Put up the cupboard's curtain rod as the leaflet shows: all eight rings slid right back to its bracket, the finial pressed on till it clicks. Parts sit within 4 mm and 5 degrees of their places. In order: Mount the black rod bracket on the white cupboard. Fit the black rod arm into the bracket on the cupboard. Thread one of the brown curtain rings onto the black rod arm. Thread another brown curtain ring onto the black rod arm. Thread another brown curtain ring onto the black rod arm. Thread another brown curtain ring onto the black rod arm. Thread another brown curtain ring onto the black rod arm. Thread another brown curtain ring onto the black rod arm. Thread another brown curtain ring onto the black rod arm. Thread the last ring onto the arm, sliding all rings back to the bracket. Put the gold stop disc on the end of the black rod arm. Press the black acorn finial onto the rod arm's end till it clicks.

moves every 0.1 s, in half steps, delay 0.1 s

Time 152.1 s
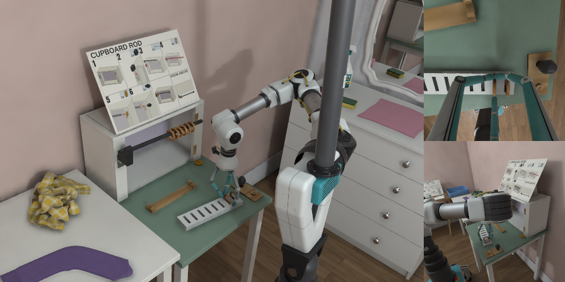C533 R529772575500600500599500512037t500494699i506503700m447530700e598669621

Rm509495500
hold
Rm508496500
Ri499500500m504498500
Rm506497500
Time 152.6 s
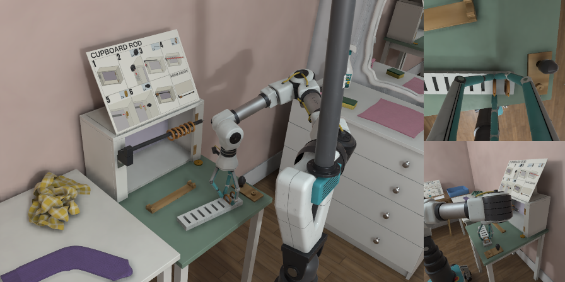C533 R529772575500600500599500512032t500494699i506503700m455526700e598669621

Ri498499499m507495499
Rt500500501i497499499m508495499
Rt500501501i496499499m508495499
Ri495499499
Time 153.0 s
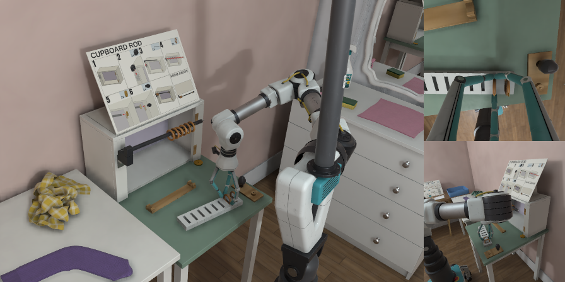C533 R529772575500600500599500512030t500493700i506503700m456525699e598669621

Rt500503499
Rt500503498i494500498
hold
hold
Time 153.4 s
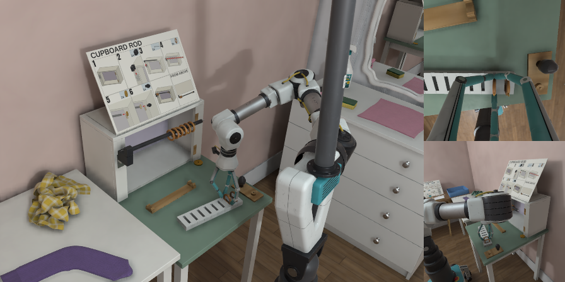C533 R529772575500600500599500512030t500493700i506503700m457525699e598669621

R499480498
R502460499
R502426499503498505500
R502404503507496507500
